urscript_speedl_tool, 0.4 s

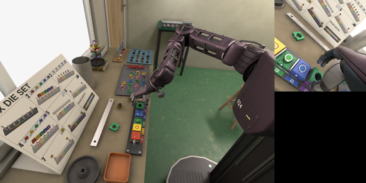R 29 503 518, 0 100 0, -99 0 14, 44, tips 13 11 105, 20 68 106, 6 68 105, -8 33 54, -18 33 49. Camera 568, 2 63 78, 100 -3 0

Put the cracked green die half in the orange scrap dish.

speedl(in_tool([0.160, -0.005, 0.040, 0.00, 0.01, -0.02]), a=5)
rq_move(114)
set_thumb([0.000, 0.000, 0.000])
set_index([0.000, 0.000, 0.000])
set_middle([0.000, 0.000, 0.000])
set_ring([0.000, 0.000, 0.000])
set_little([0.000, 0.000, 0.000])
